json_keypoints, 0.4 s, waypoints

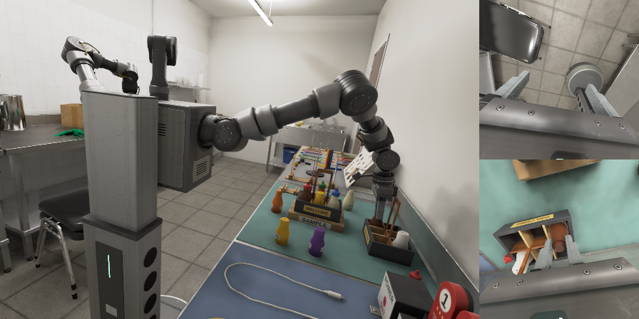R 286 -783 94, 1 -13 -99, 100 -2 1, 25. L 416 478 236, 0 0 -100, 0 -100 0, 110. Base. Camera -633 -534 462, 92 30 -27, 34 -93 10
{"right": {"points": [285.6, -767.4, 213.3, 263.8, -783.1, 94.2, 308.9, -783.9, 94.6]}, "left": {"points": [416.1, 477.5, 356.3, 416.1, 412.5, 236.3, 416.0, 542.5, 236.3]}, "base": [0.0, 0.0, 0.000]}

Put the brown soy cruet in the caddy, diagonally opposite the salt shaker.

{"right": {"points": [285.6, -767.4, 214.1, 257.4, -783.1, 94.9, 315.4, -784.0, 95.5]}, "left": {"points": [416.0, 477.7, 356.3, 416.0, 412.7, 236.2, 416.0, 542.7, 236.3]}, "base": [-0.1, 0.0, 0.000]}
